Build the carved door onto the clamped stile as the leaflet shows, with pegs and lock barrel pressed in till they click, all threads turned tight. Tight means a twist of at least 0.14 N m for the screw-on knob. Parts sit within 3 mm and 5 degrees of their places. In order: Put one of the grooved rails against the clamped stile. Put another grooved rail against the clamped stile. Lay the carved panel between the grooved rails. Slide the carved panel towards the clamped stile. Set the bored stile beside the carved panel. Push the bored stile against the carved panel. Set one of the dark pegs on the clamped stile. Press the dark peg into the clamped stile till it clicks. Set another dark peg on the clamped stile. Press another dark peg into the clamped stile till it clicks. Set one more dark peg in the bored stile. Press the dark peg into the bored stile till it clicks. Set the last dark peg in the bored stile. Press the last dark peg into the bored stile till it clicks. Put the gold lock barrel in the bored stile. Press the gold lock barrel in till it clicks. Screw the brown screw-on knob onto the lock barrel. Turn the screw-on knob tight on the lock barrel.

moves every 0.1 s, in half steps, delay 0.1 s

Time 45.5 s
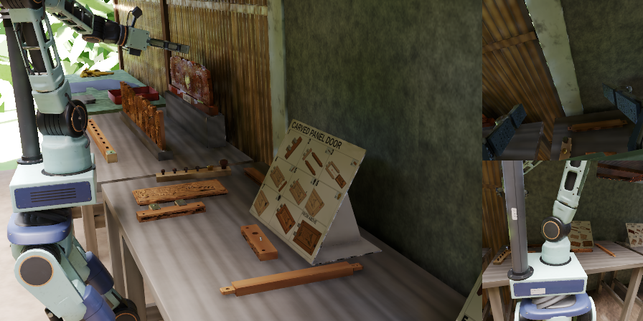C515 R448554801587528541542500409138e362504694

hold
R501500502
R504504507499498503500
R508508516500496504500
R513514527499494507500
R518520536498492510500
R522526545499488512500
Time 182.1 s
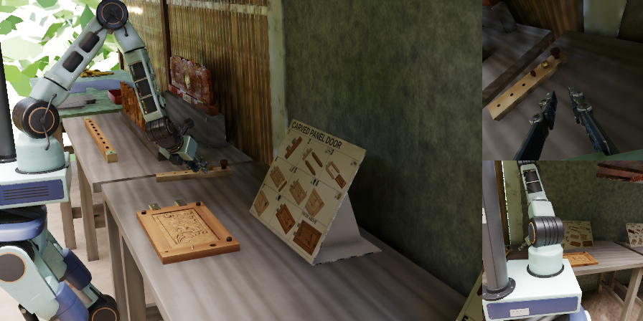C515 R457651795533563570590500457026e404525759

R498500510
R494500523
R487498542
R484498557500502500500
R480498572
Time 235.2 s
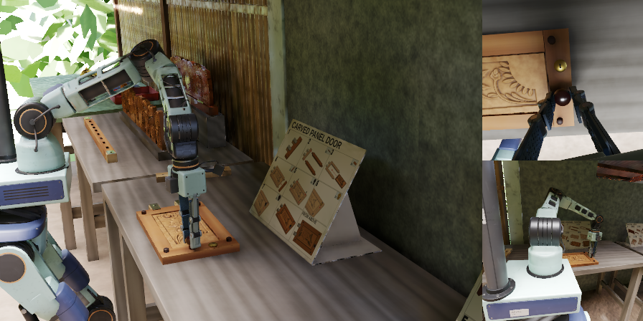C515 R459656653500600501530501405030e433556731

R504500494498610501500
R504500494498608501500e509526513
R504500494497610499500
R504500494497608499500e507524510
R504500494500608500500
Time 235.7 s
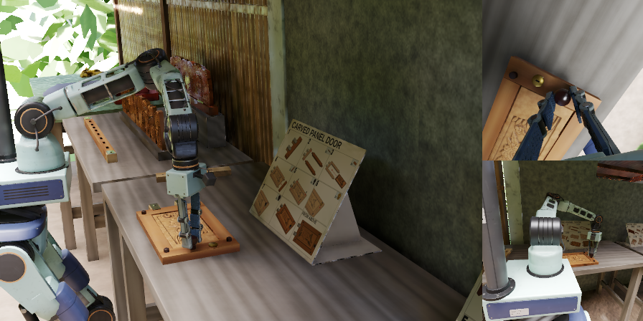C515 R459656653500600500428500430030e436563735

R504500494500582500500e504518505
R504500494499540498500
hold
hold
R500500500500500500500
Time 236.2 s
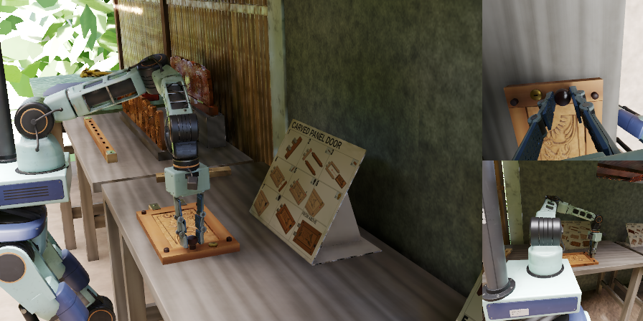C515 R459656653499600501412500452030e436565735

hold
hold
R501500497
R500500500
hold
hold
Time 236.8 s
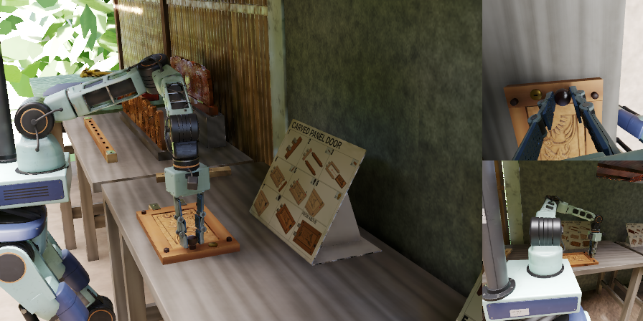C515 R459656654499600500412499452030e436565736

hold
R500500500500500500510
R500500500500500500509
hold
hold
R500500500500498500500
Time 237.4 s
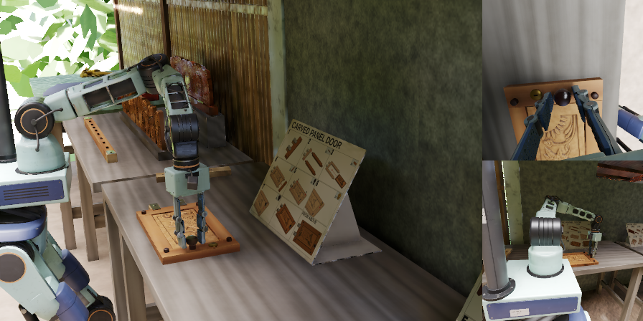C515 R459656654499600500412499452040e436565736

R501500497499468498500
R502500495498426496500
R502500495499402498500e495480489
R501500497500392500500
R500500500500392500500e495480489
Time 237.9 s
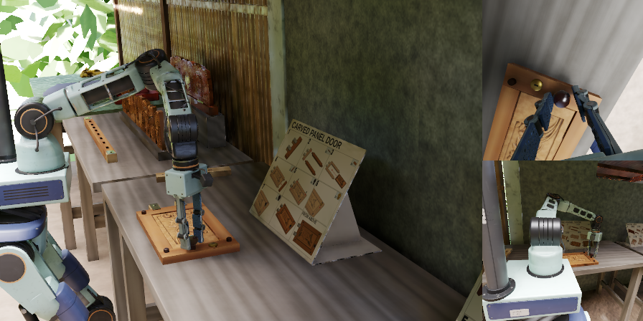C515 R459656653500600500461500408040e435561733

R500498500499394498500
R500498500499394498500
R500500500499392498500e491476487
R500500500500392500500
R500500500500392500500
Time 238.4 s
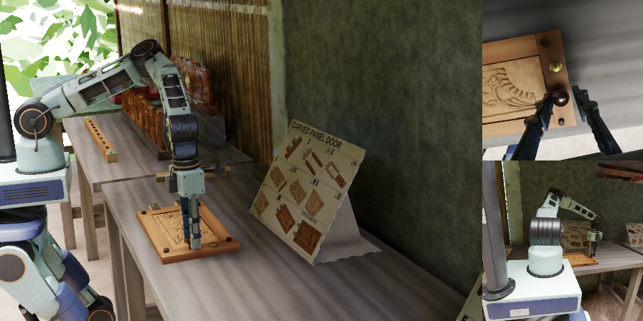C515 R459656653500600500565500424040e432554730

R500500500499394498500e490476485
R500500500499394498500
R501500502500394500500
R500498500500394500500e488476479
R500500500500392500500
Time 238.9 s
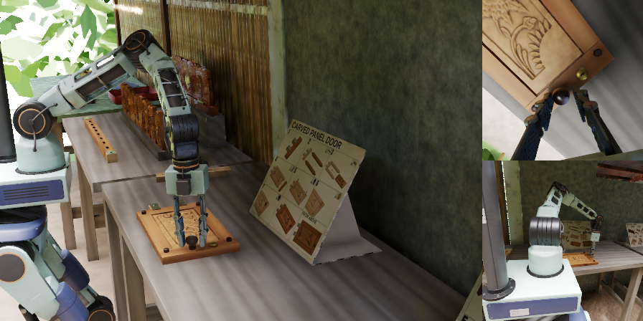C515 R459656653500600500600500505040e429547725

R498500501499392498500
R500498500499394498500e485474478
R500498500500394500500
R500500500500392500500
R500500500499394498500
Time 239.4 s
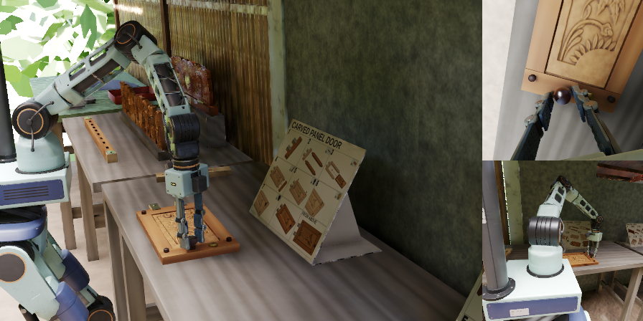C515 R459656653500600500549500587040e424540719

R498500501499394498500e484480477
R500500500500394500500
R500500500500394500500
R500500500499394498500
R501498502499426498500
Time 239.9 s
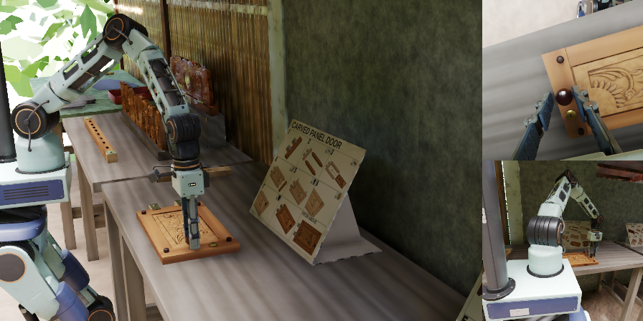C515 R459656653500600500452500588040e419534711

R500500500500468500500
hold
hold
R500498500500500500481
hold
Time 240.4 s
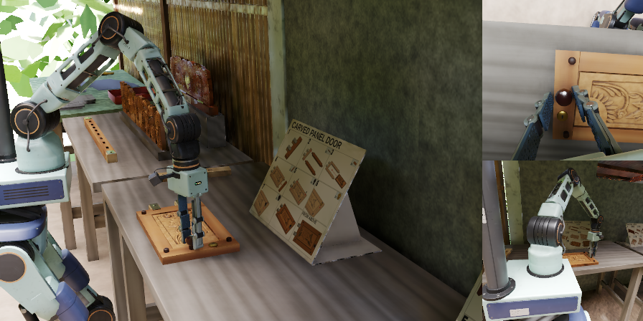C515 R459656653500600500440500580040e418534710

R500500500
hold
R504500498500502500500
R504502498500534500500e509510513
R503502496500576500500
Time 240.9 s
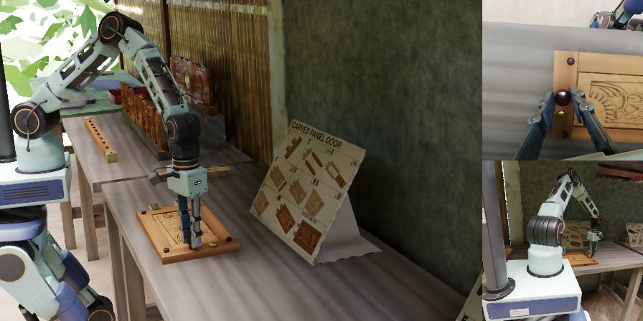C515 R459656653500600500455500589030e419534711

R503502496500600500500
R503502496500608500500e522522531
R503502496498610501500
R503502496498608501500
R503502496500610500500
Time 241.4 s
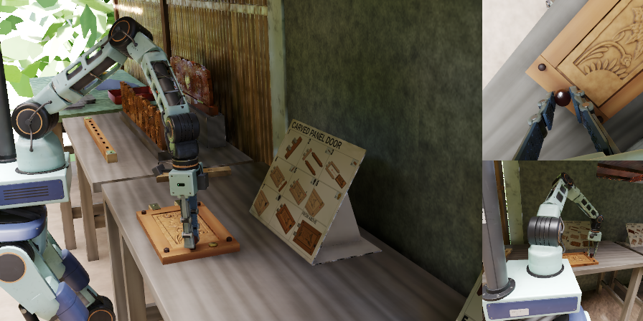C515 R459656653500600500550500587030e424539718

R502502495500610500500e520530528
R502502495500610500500
R502502495500610500500
R502502495500612500500
R502502495500610500500e517530521
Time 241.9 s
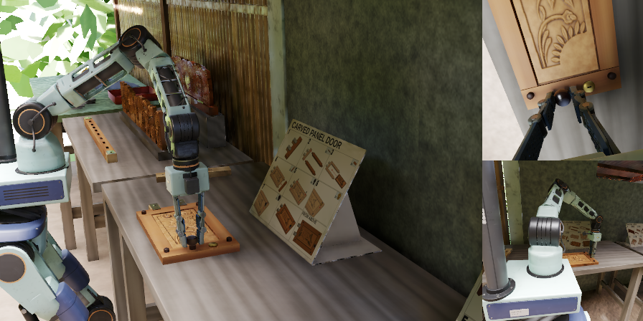C515 R459656653500600500599500513030e428546725

R502502495500610500500
R501502493498610501500
R501502493498610501500e514532520
R501502493498610501500
R501502493498608501500
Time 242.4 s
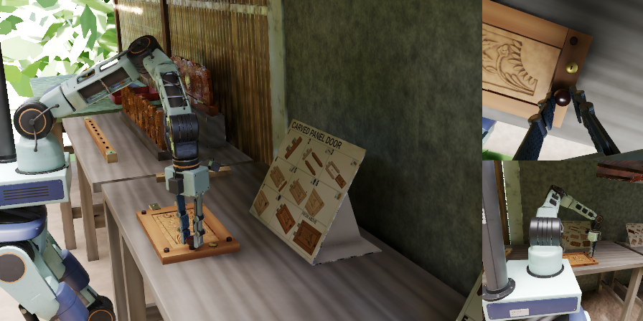C515 R459656653500600501563501423030e432554730

R501502493498608501500e511528517
R501502493498608501500
R501502493498612501500e510530515
R501502493498610501500
R502502495500608500500e507526510
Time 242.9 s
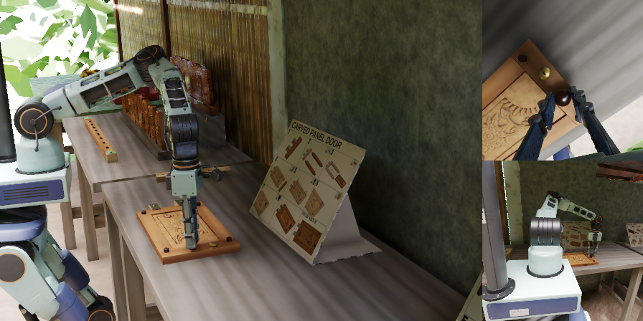C515 R459656653500600500459500409030e435561733

R502502495500608500500
R500502496500608500500e506522508
R502502495500578500500
R502502495499534498500
hold
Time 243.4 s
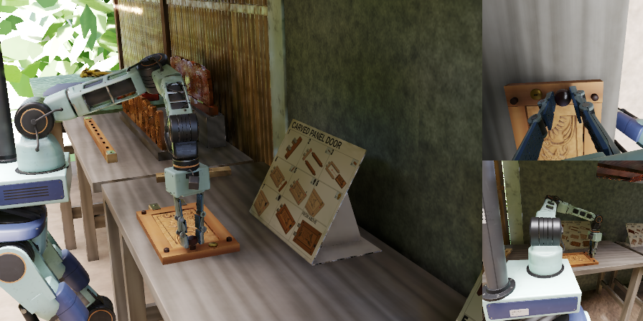C515 R459656653500600500413500452030e436565735

R502502495499502498500
hold
R500500500500500500500
hold
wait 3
R501500497500500500510
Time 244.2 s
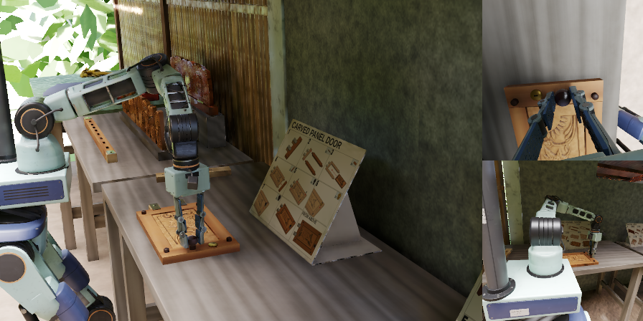C515 R459656653500600500412500452030e436565736

hold
hold
hold
R500500500499478498500
R501502497499434498500
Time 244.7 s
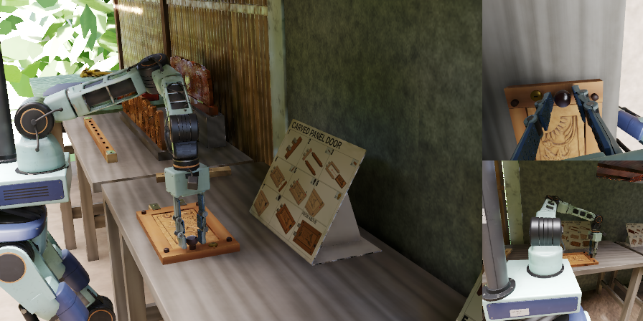C515 R459656653500600500416500446040e436565735

R501500497500404500500e497484488
R501500497500394500500
R500500500499392498500
R498500501499394498500e493476490
R498500501500394500500
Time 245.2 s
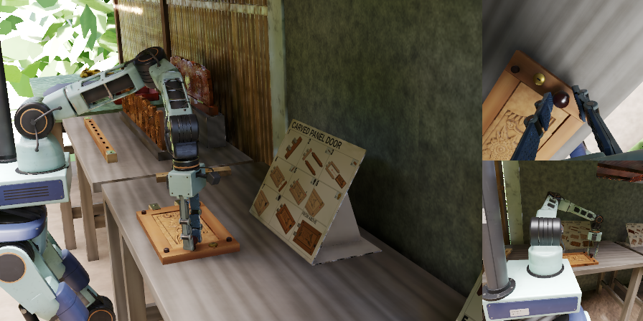C515 R459656652501600500486500401040e434558732

R500500500500392500500e492478488
R500498500499392498500
R500500500499394498500
R500500500500392500500e490476485
R501500502500392500500
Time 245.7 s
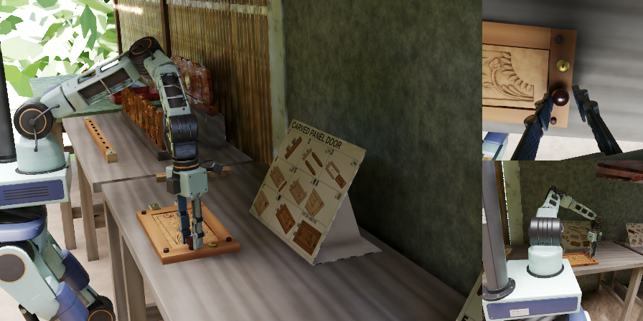C515 R459657653501600500576499435040e431551728

R500500500500392500500
R500498500500394500500e487474482
R500500500499392498500
R500500500499392498500
R498498501500394500500e485478478
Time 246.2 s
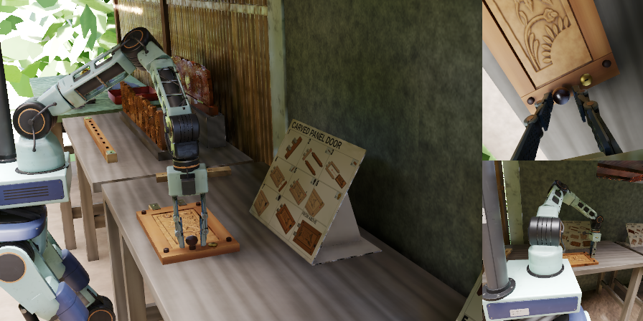C515 R459657652501600500592500540040e427544723

R500498500500392500500
R500500500500394500500
R500500500499394498500e483476475
R500500500499392498500
R499500503500392500500
